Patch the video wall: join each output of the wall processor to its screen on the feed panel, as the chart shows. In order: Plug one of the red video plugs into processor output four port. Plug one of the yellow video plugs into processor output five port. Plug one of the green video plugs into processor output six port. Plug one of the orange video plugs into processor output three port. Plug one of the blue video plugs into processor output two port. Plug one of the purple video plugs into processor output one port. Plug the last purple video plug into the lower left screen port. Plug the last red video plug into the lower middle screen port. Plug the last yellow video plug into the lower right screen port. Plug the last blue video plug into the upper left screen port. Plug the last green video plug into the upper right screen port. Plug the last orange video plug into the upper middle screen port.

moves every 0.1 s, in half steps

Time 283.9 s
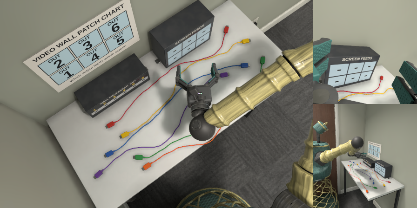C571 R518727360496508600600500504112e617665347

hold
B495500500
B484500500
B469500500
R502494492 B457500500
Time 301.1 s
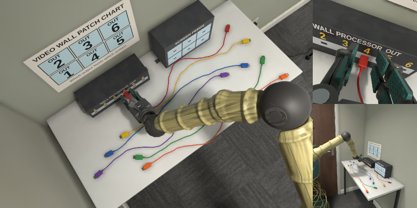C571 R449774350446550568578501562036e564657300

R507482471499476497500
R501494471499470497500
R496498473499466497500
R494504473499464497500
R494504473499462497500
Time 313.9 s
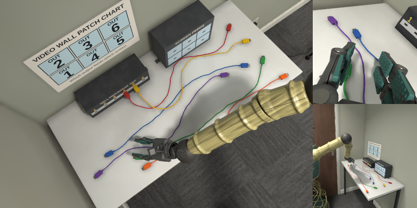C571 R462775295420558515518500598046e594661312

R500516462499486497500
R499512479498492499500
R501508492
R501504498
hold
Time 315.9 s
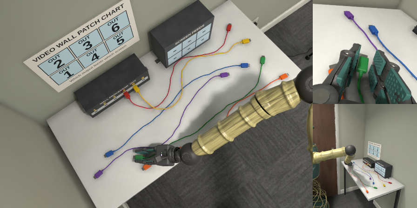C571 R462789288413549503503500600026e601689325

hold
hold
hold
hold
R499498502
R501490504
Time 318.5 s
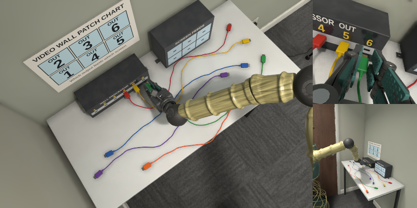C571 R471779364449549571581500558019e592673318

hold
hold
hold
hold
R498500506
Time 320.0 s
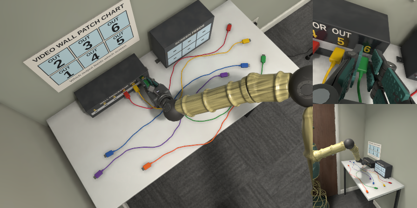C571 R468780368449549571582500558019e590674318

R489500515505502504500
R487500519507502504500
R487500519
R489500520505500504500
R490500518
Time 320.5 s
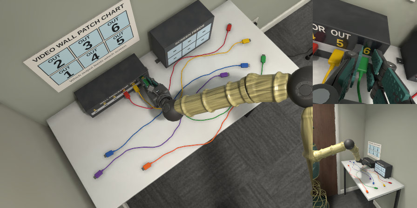C571 R468780369449548572582500557019e589676319

R495500509502500501500
R502498501500500500500
R503498499500500500500
hold
hold
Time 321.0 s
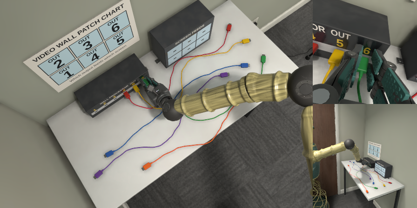C571 R468780369449548572582501557019e589675319

R500498500500500500512
hold
hold
R501496496
R502490492500498500500
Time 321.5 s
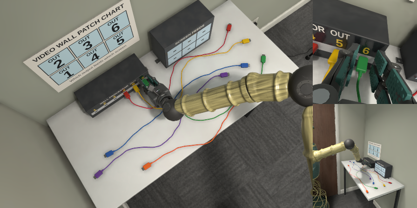C571 R468779369449548571582501558031e590675319

R506486487500496500500
R511478480500494500500e517476493
R515472473501490498515
R515470461501484498500
R514476450499480497500
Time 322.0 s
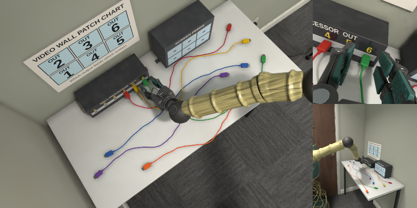C571 R471773361443549566576500565046e597669317

R509484442499474497500
R503492434499468496500
R498500428499464496500
R497502425499462497500
R497504425499460497500
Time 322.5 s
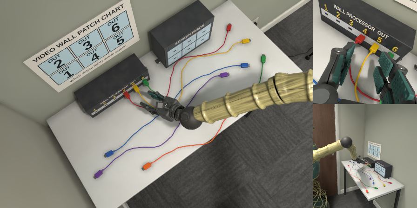C571 R472771344429551548555498584046e608668317

R499504426499460496500e533506502
R497504425499462496500e527506502
R497504425499462497500e526512504
R498506423499460497500e523514506
R499506426499460496500e519514506
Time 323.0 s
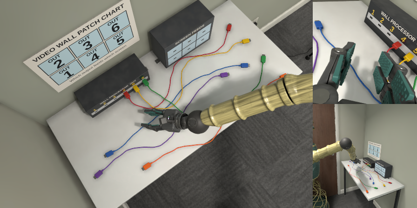C571 R471772322417554517519497598046e615670318

R497504425499462496500e515514507
R498504423499462497500e510516508
R498504423499462497500e506516506
R499504426499460496500
R499504426497460495500
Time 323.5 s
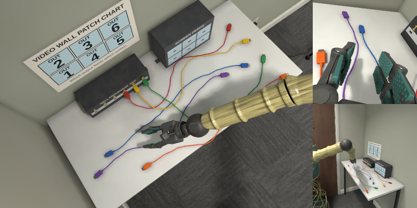C571 R471773302419557487483498599046e618673319

R499504426497462495500
R498510428499464496500
R497512432499464497500
R500516443499470497500
R502516454499476497500
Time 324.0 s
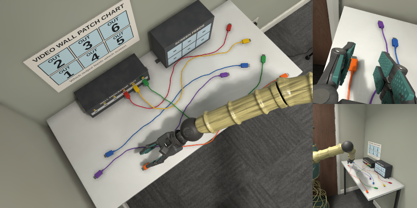C571 R471776284428559463454500589046e614677321

R500514468500484500500
R500510481500490500500
R501506492
hold
hold
hold
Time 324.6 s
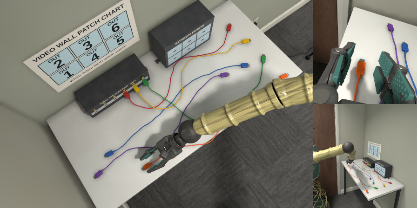C571 R471778281431559459448500586046e612680323

R500504500497500501488
R498512499496498505500
R496522501493496508500
R496530501492496512500
R497532501494496511500
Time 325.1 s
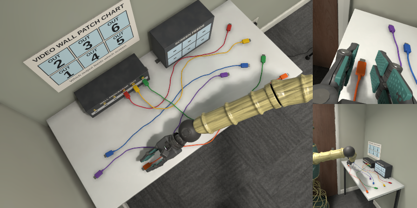C571 R471782281429554455447501585034e615693327

R498530499495496509500
R494524498
R496522499
R499512497
R499506497
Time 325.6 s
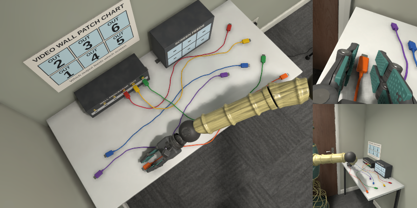C571 R470789281427549452445500584034e616703329

hold
R498504499500500500500
R498504499500500500466
hold
hold
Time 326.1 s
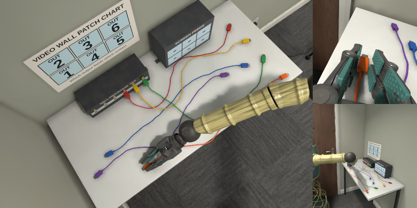C571 R470789281427549451445501583023e616704329

hold
hold
hold
R497498501502502501500
R497490503502504501500
R496476507500506500500
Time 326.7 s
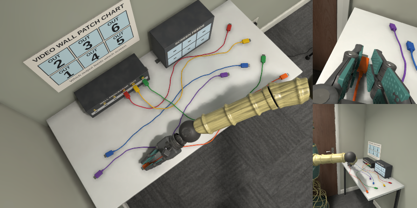C571 R470787281426549453447500585019e616703329

R494466511500508500500
R490464518500514500500
R485468527500522500500
R480476536500528500500
R476484543500534500500
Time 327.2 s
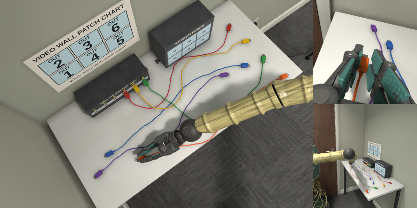C571 R466779288419549468463501593019e617695327

R476490549500538500500
R475492551500538500500
R475492551500538500500
R473494550502538501500e467470491
R473492550502540501500e461472491
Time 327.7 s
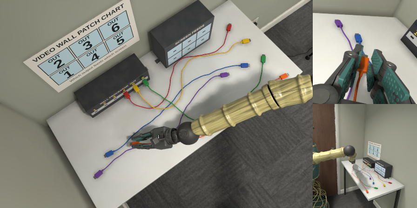C571 R459777302413549498498500600019e611688325

R473492550500540500500e459472491
R476494549500540500500e455474490
R476494549500538500500e451476488
R475492551500538500500
R475492551502540501500
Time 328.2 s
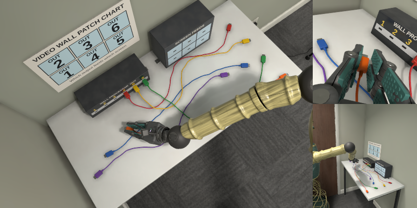C571 R452776316417549528533501594019e600682323

R476494549502540501500
R474494548500540500500
R474492548500538500500
R476492549500538500500e433482478
R476496547500538500500
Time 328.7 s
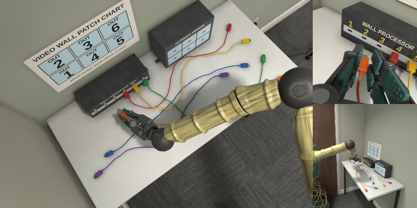C571 R446774330432548556564501577019e584678319

R475502544500534500500
R476510541501528498500
R479516537500524500500
R482520530500518500500
R484522522500512500500
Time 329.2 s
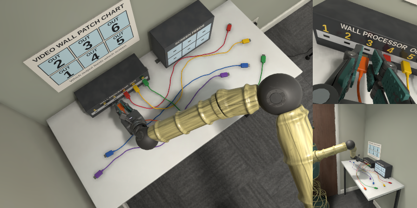C571 R440778340447549569579500561019e570680315

R491518516
R495510509502504501500
R497502503
hold
hold
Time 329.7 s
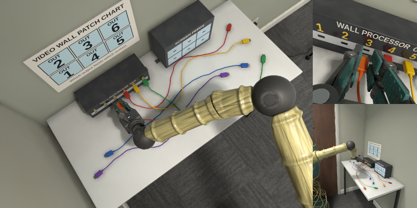C571 R439780342449548571581500559019e567683315

hold
R499500504498500499500
R495500509
R494498511
R494498511
R493500508
